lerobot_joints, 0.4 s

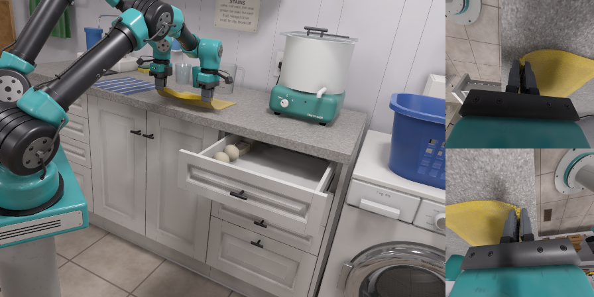R joints -33 60 66 -18 67 -78, 694 116 975, -1 0 -100, -87 -50 1, 7. L joints -1 27 109 -27 48 -39, 578 318 976, 0 0 -100, 87 50 0, 6. Camera 11 -1024 1325, 52 76 -39, 84 -53 10
{"right_j1.pos": -33.1, "right_j2.pos": 59.7, "right_j3.pos": 66.3, "right_j4.pos": -18.2, "right_j5.pos": 66.7, "right_j6.pos": -77.8, "right_grip.pos": 7, "left_j1.pos": -1.4, "left_j2.pos": 26.8, "left_j3.pos": 109.3, "left_j4.pos": -27.4, "left_j5.pos": 48.0, "left_j6.pos": -39.2, "left_grip.pos": 7}

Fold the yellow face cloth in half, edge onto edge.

{"right_j1.pos": -34.4, "right_j2.pos": 56.6, "right_j3.pos": 63.5, "right_j4.pos": -17.1, "right_j5.pos": 72.8, "right_j6.pos": -78.6, "right_grip.pos": 8, "left_j1.pos": -4.1, "left_j2.pos": 22.5, "left_j3.pos": 106.4, "left_j4.pos": -24.5, "left_j5.pos": 55.4, "left_j6.pos": -41.1, "left_grip.pos": 8}
